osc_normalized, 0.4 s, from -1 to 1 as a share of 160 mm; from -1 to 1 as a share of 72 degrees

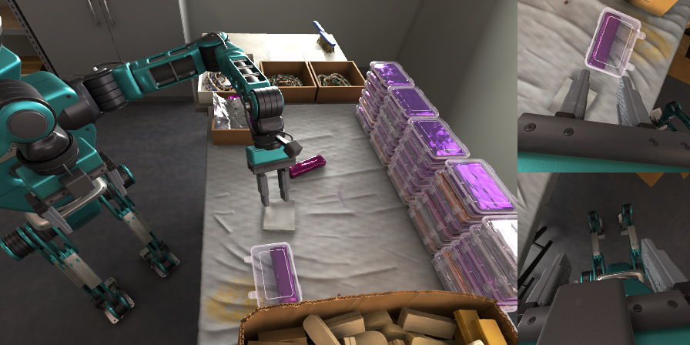R 346 20 275, 0 0 -100, 0 -100 0, 94. L 556 301 198, 43 -28 -86, -52 -85 1, 37. Camera 729 -4 698, -38 52 -77, 77 64 5

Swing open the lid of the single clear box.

[0.000, 0.000, 0.000, 0.000, 0.000, 0.000, -1.00, -0.017, -0.193, -0.211, -0.013, -0.023, -0.058, 0.76]
